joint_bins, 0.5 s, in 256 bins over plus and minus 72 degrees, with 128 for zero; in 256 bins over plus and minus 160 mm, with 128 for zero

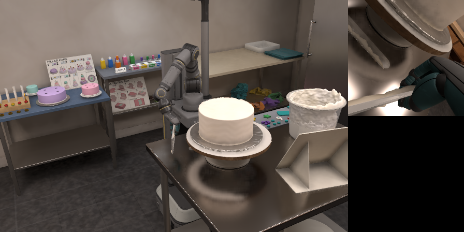R joints 24 22 -34 110 60 54 -106, 373 -275 80, -4 0 -100, 98 21 -4, 0, tips 3 28 104, 17 33 97, 4 48 106. Torso joints 564. Base. Camera 1791 -907 895, -83 37 -42, 42 90 -4

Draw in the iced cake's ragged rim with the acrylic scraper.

130 131 130 129 132 126 123 0 128 128 128 128 128 128 128 128 128 128 128 128 128
